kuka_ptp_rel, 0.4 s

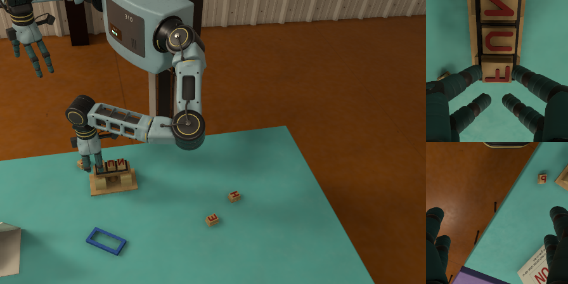R joints 87 28 -63 107 96 -115 -10, 404 -80 339, 0 0 -100, 0 100 0, 112, tips 19 -66 131, 19 66 131, -19 66 131, -19 -66 131. L joints 53 50 -68 115 -115 97 119, 405 193 98, -3 6 -100, 50 86 4, 27, tips 19 21 131, 19 -22 131, -19 -15 129, -19 14 129. Torso joints 678. Base. Camera 840 1009 1110, -55 -45 -70, -69 71 9

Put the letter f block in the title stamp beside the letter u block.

R: PTP_REL {A1 -0.01, A2 -0.02, A3 -0.02, A4 -0.09, A5 -0.04, A6 0.01, A7 -0.07}
L: PTP_REL {A1 -0.86, A2 1.56, A3 0.75, A4 0.74, A5 0.38, A6 -2.13, A7 -0.58}
L: GRIP(12.8)
L: SET_thumb({thumb_x 0.0, thumb_y 3.7, thumb_z 0.9})
L: SET_index({index_x 0.0, index_y -8.1, index_z 2.9})
L: SET_middle({middle_x 0.0, middle_y -7.5, middle_z 2.1})
L: SET_ring({ring_x 0.0, ring_y 7.7, ring_z 2.0})
